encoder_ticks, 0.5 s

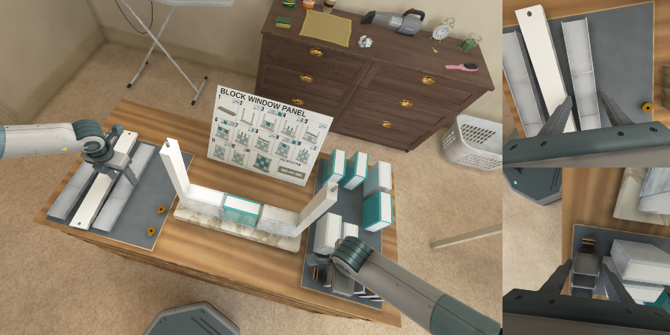R joints 100 29 -124 107 -98 71 -30, 583 -210 95, 8 -23 -97, 94 33 0, 69. L joints 96 83 -121 107 -97 65 -135, 443 564 56, 0 0 -100, 34 -94 0, 69. Torso joints 794. Base. Camera 339 33 878, 45 20 -87, 56 -82 10
3188,2379,632,3271,929,2858,1708,69,3137,2997,670,3265,941,2789,508,69,794,0,0,2048

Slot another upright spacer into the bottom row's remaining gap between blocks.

3188,2379,631,3270,929,2858,1707,28,3137,2997,670,3265,941,2789,508,69,794,0,0,2048
